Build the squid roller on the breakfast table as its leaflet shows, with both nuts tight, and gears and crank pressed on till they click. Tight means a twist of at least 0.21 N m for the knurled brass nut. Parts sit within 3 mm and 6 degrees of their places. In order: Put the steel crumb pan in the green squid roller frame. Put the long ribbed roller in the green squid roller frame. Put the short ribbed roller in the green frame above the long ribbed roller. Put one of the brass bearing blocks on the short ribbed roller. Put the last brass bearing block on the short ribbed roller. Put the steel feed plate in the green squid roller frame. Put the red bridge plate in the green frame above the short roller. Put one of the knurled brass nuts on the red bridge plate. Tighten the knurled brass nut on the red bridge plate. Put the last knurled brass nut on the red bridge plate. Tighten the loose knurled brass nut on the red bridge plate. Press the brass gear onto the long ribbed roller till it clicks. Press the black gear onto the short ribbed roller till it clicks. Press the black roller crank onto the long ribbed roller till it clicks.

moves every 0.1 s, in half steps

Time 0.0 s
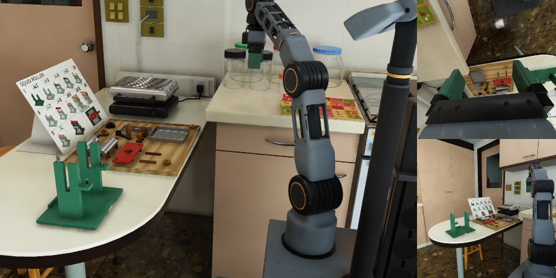C523 R539581610500600501481501402094e567575543

hold
R500494500e500494500
R500480500e500480500
R500464500e500464500
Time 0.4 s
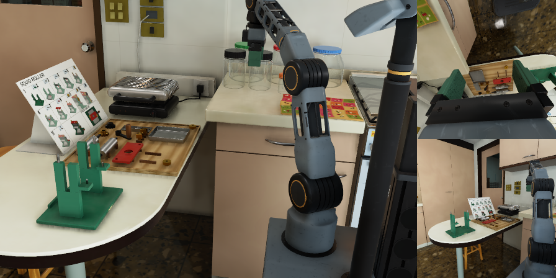C523 R539578610500600501481501402094e567573543

R500456500e500456500
R500460500e501456498
R500474500e501470498
R500488500e500486500
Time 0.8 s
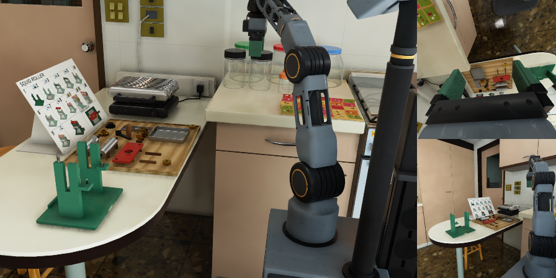C523 R539571610500600501481501402094e567565543

hold
hold
B500500499
B500500493
B501500484
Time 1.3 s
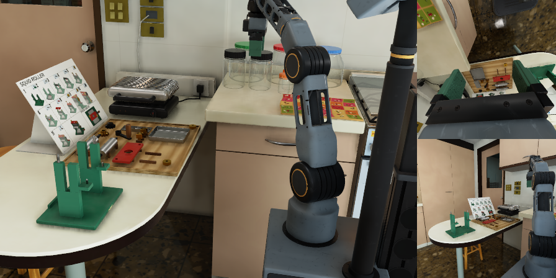C523 R540571611500600501481501402094e567565543

B501500473
B501500464
R502500501 B501500455
R502500501 B502500448
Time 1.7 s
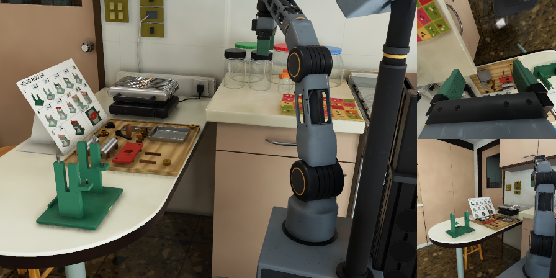C523 R549571615500600501471501404094e569565546

B502500440
B502500433
B502500428
B502500424
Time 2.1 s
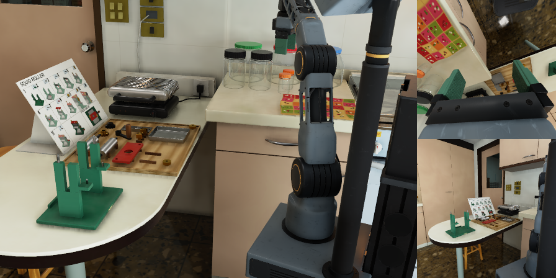C523 R568571622500600501454501411094e574565550

B503500420
B503500418
R500500500 B503500415
B502500413
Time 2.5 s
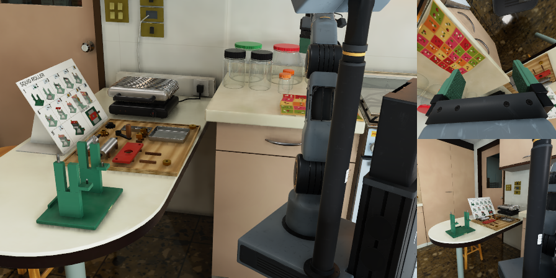C523 R592571625500600501434501425094e582565553

B502500415
B503500417
B503500421
B503500424
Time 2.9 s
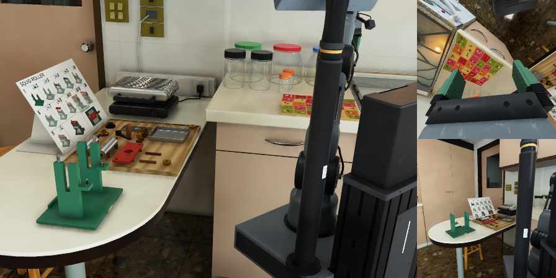C523 R617571622500600500418501443094e590565554

B502500429
B502500436
B502500443
B502500451
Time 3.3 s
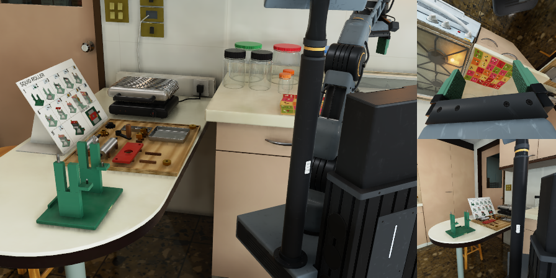C523 R636571615500600500409501459094e596565554

B501500459
B501500468
B501500478
R499500502 B501500487
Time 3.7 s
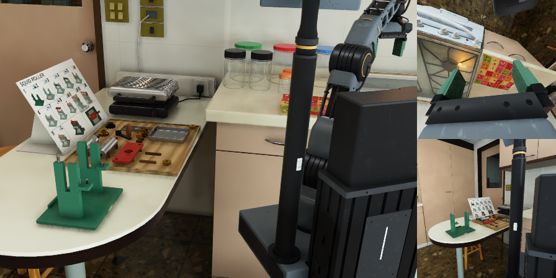C523 R645571610500600500405501469094e599565554

R499500502 B501500497
B502500507
R499500502 B506500517
B511500527
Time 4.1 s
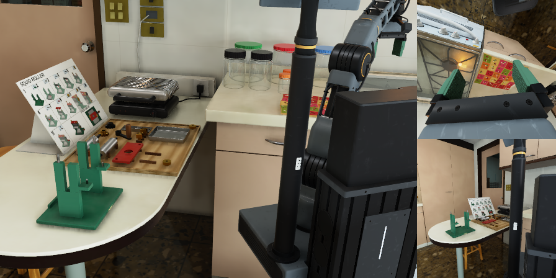C523 R644571612500600500405501468094e599565555

R498500503 B515500536
B518501544
B521501552
R497500500 B525501558
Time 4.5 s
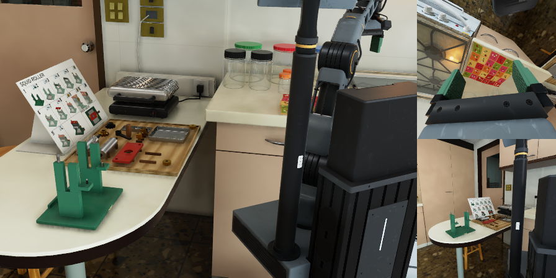C523 R629571625500600500410501456094e592565563

B528502565
B530502571
B532502576
R499500502 B533502578
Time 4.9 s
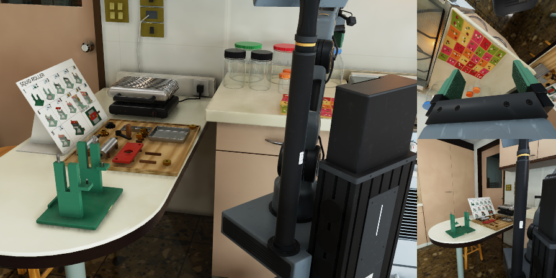C523 R605571640500600500419501441094e578565574

B535503582
B536503585
B535503584
B535503583
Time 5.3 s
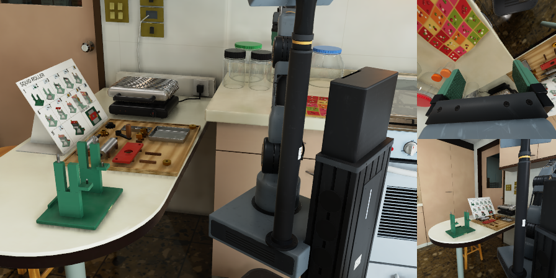C523 R565571656500600500438501421094e558565583

B535503582
B534503578
B532502575
B530502570
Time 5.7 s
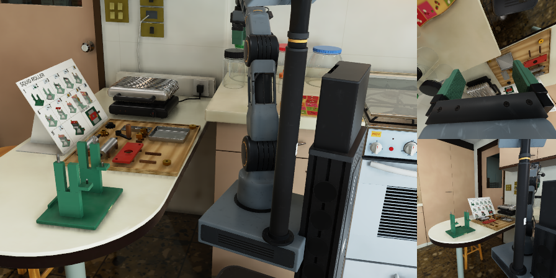C523 R528571660500600501458501409094e538565588

B527502564
B525502560
B522502550
B519501543
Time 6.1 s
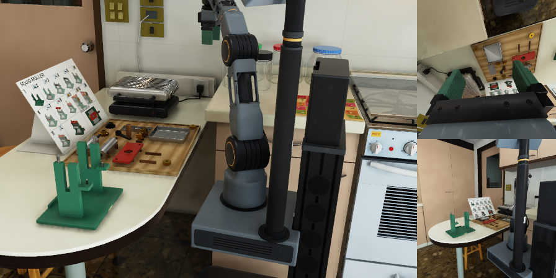C523 R500571657500600501475501403094e523565588

B514501533
B510501525
R503500500 B507501517
R502500501
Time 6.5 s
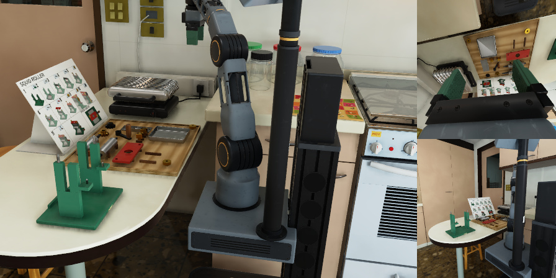C523 R488571654500600501482501402094e516565587

hold
hold
R500500500
hold
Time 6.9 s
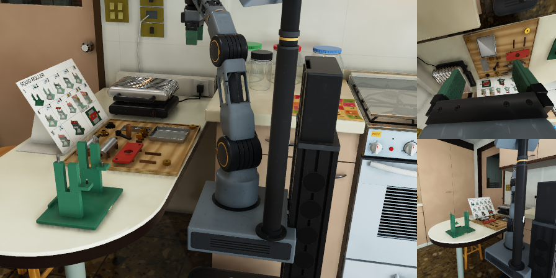C523 R488571654500600501482501402094e516565587

hold
R496520505500490500460 B500500500
R494544511500476500460
R491568518500464500460
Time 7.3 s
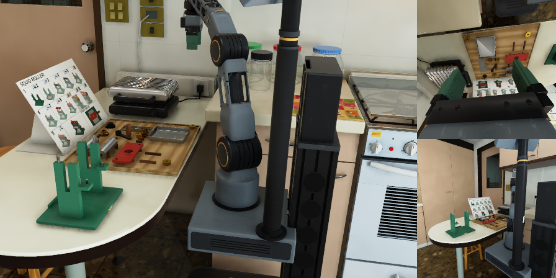C523 R487577656500600501494501400094e516564586

R489586522500454500500
R486598525500448500460
R486602525500444500460
R488602526500444500460
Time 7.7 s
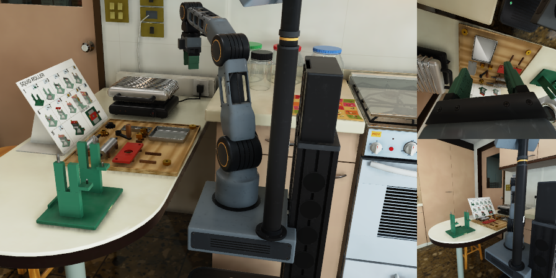C523 R484595660500600500527500404064e517564584

R488602526500446500460
R488604526502446501460
R486604525502444501464
R489602522500444500500
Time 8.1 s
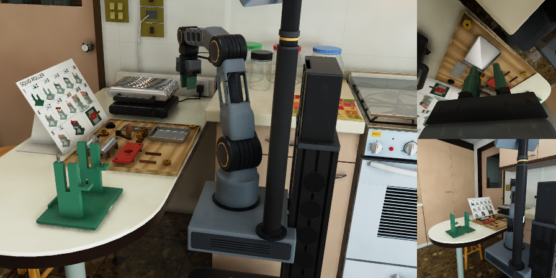C523 R481619666500600500566500425023e515565588

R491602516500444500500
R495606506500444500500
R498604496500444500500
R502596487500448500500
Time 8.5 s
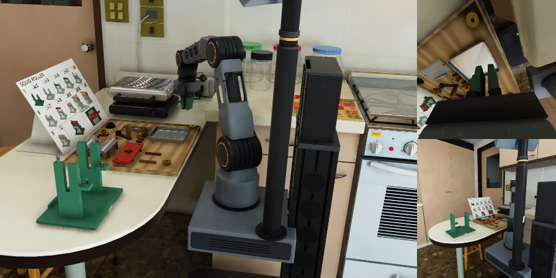C523 R480639667501600500588499453009e513567592

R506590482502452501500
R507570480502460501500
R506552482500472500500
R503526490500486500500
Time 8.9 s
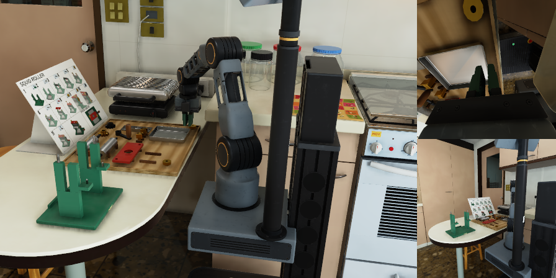C523 R482655663501600500598499482009e513568594

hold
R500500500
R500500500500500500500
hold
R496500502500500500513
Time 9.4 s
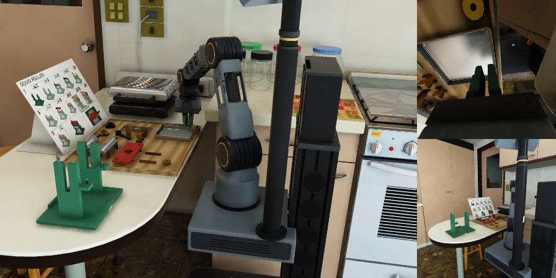C523 R482655663500600500599500483009e512568594

R480500507
R459500514500498500500
R436500525
R418498533500498500500
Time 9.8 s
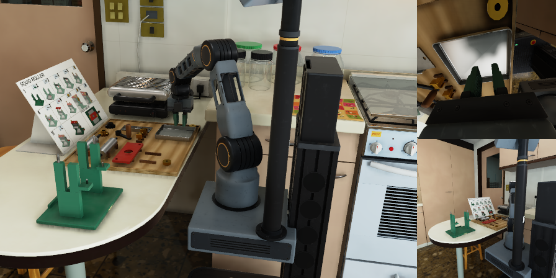C523 R474655666500600500599500484022e509570597

R409500534499498502500
R412500534499496502500
R430500527
R448500519
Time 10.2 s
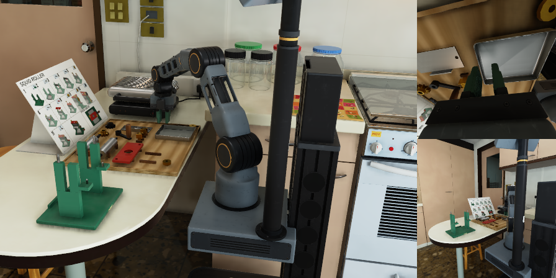C523 R455655673500600499599500486022e499578605

R474500511
R492500504
hold
hold
R498516499500502500500
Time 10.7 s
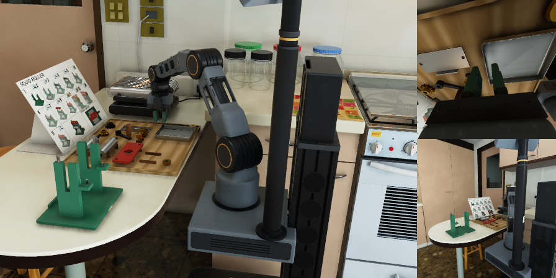C523 R453655674500600500599500486022e498580606

R498530499
R498540499501502498500
R500538500
R498534499500502500500
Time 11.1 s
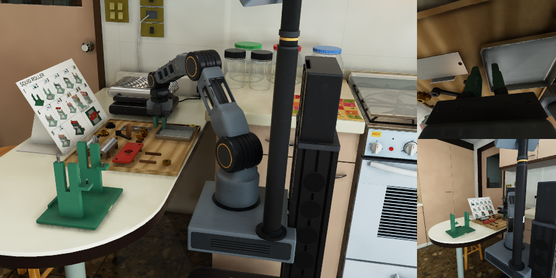C523 R452662673500600500599500484022e496582608

R500528500
R500518500
hold
hold
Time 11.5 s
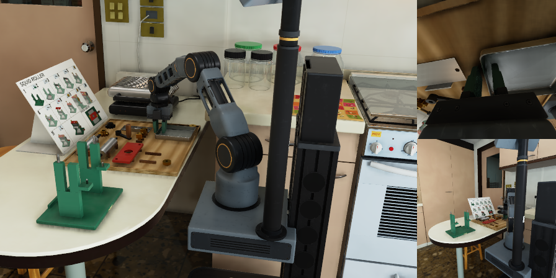C523 R452666673500600500599500484022e496583609

R500498500500500500478
hold
hold
R500500500
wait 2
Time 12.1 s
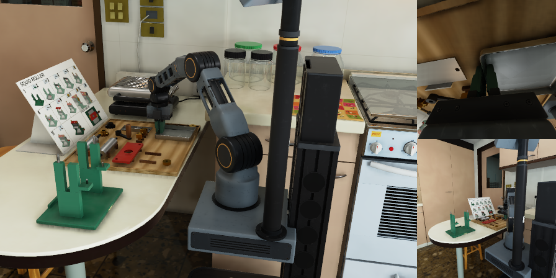C523 R452666673500600500599500484003e496583609

hold
hold
hold
hold
R500476500
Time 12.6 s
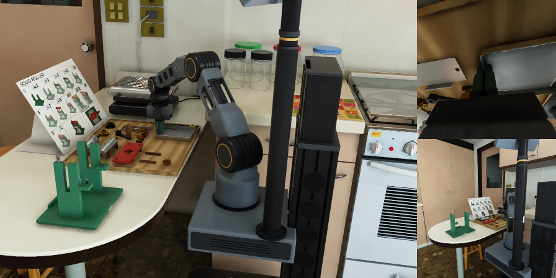C523 R452666673500600500599500484002e496583609

R501454496500502500500
R502440477500516500500
R505444451500530500500
R507464428501544498500
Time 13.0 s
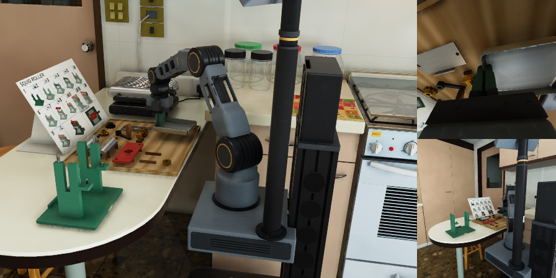C523 R453656669499600500596501473002e499577603

R510486410500556497500
R509500404498560499500
R508502403498560499500
R508502403498560499500
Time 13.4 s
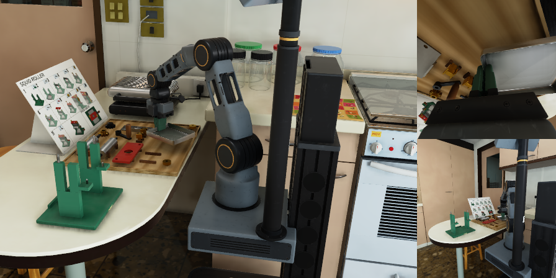C523 R455654649500600501577501436002e504568590

R511502403498560499500
R511502403498558499500
R509502402498560499500
R508504403498560499500
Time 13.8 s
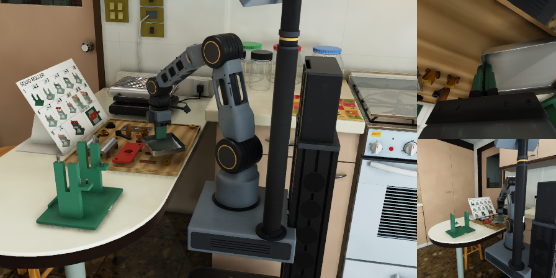C523 R458655627500600501537501407002e511563578

R509502404498560499500
R509502404497560500500
R509502404497560500500
R511502403498560499500
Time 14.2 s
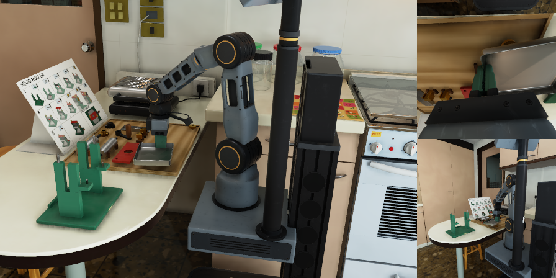C523 R460656607500600501494501400002e519561568

R509502404498560499500
R508502403497560500500
R508502403497560500500
R509502404498558499500
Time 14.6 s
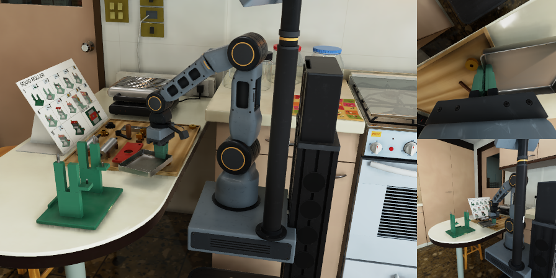C523 R463656587500600501452501412002e528560562

R509504404498560499500
R508504403499560502500
R508502403499560502500
R508500403499560502500
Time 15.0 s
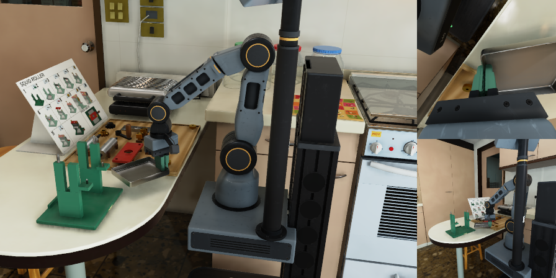C523 R465657567500600501420501440002e535561562

R508502403497562500500
R508502403497560500500
R507502405499558502500
R508502403499560502500
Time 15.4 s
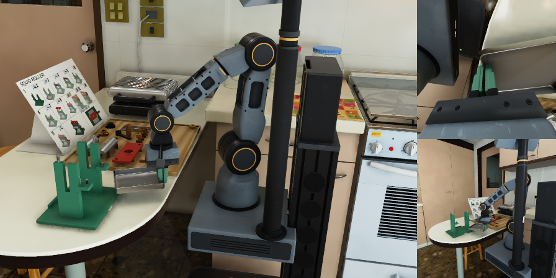C523 R467658546500600501402500481002e535561565

R505502404499558502500
R494504405497550500500
R481506408497540500500
R466510422500522500500
